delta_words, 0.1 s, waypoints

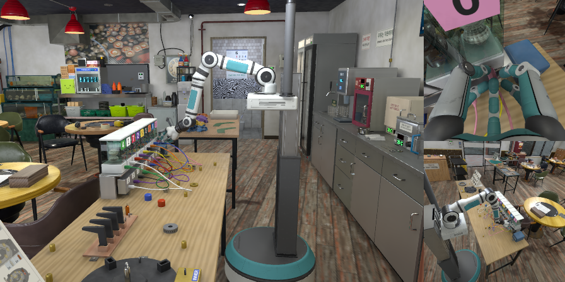R -341 452 2154, -77 55 31, 63 73 27, 17, tips 0 -24 147, 23 -3 143, 12 18 143, 2 -4 133, -19 -2 141. Base. Camera 1418, 0 21 98, 100 1 0

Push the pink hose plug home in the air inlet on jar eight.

R left 1 down 2 tipaway 0 open 9t500500500i504499500m503506499r489513511l493498500 B500500500
